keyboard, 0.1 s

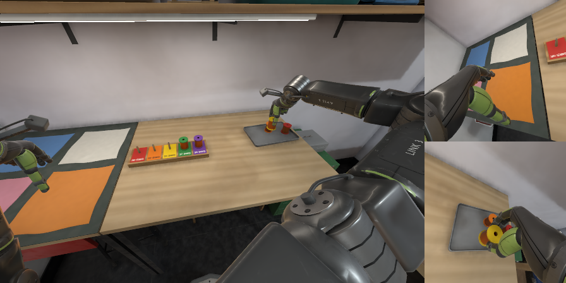R 291 381 605, 1 100 1, 18 -1 98, 30, tips 15 24 124, 24 70 125, 6 69 125, -10 43 56, -22 42 51. L -458 327 254, 0 100 0, 63 0 -78, 96, tips 15 12 123, 21 -106 124, 4 -106 125, -13 -107 122, -28 -104 102. Base. Head -39 40. Camera 1336, 0 65 76, 100 0 0

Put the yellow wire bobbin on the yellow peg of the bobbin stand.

R> a17 r1 s3 q1 x15
